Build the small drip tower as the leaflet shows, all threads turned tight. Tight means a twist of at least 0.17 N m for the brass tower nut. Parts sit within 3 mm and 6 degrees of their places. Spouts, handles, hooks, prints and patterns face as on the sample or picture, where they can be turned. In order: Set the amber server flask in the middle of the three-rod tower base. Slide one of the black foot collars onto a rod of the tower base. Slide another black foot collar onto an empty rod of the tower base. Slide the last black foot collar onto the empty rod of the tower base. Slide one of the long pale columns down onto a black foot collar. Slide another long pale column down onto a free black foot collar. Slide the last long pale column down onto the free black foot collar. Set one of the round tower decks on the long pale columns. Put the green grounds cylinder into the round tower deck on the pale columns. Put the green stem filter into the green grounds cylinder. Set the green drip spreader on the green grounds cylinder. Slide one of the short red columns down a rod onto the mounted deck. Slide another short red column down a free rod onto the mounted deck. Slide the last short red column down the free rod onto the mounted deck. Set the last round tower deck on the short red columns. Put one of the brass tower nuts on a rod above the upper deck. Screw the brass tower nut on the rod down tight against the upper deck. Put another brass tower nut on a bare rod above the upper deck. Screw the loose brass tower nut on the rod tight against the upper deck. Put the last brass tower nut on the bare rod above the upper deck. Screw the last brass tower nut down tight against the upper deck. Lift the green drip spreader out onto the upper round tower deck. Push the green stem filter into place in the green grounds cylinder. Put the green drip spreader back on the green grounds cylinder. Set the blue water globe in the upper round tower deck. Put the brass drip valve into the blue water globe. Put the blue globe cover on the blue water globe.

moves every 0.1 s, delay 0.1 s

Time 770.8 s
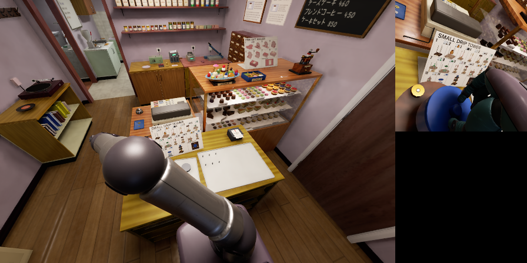C545 R420646359501600502527498596017t515524624i515568625m507544567r490542559l478541553e476553281

Rm500501504r500500502l500500502
Rm500500502r500500502l500500502
Rm500500502
Rm500500502r500500502
Rm500500502r500500502l501500502
Rr500500502
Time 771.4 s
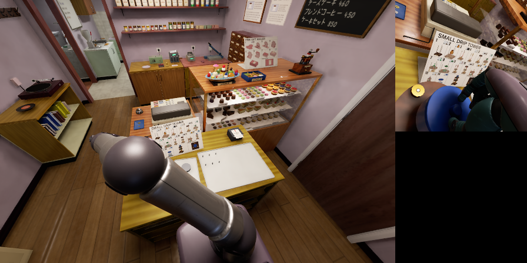C545 R420646359501600502527498596016t515525624i515569625m506543573r490541564l478540558e476553281

R502497498
R503492495r500499501l500499501
R505486489t500487500i500513500r500499501
R507479481t500485500i500515500
R510475470
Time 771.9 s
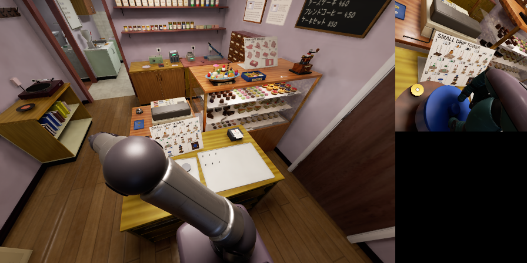C545 R420644358501600502527498596019t515523624i515571625m506543574r490540566l478539560e477552280

R514472459i500505500
R516472454
R517474453500500499500
R515478459
